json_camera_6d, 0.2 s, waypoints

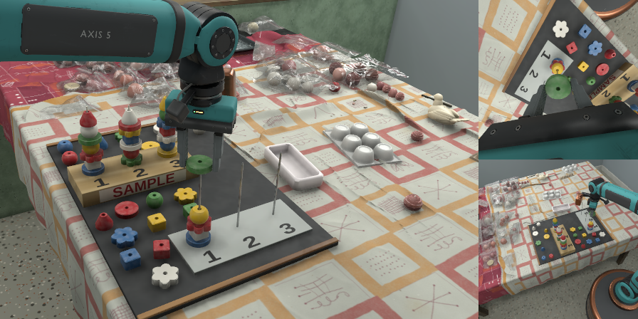R -68 3 843, -7 85 52, -99 -13 9, 47. Camera 636, 7 -85 -52
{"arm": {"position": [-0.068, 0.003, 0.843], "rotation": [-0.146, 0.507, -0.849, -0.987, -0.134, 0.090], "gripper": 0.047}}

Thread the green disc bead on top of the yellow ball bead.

{"arm": {"position": [-0.067, 0.007, 0.843], "rotation": [-0.143, 0.509, -0.849, -0.987, -0.132, 0.087], "gripper": 0.038}}
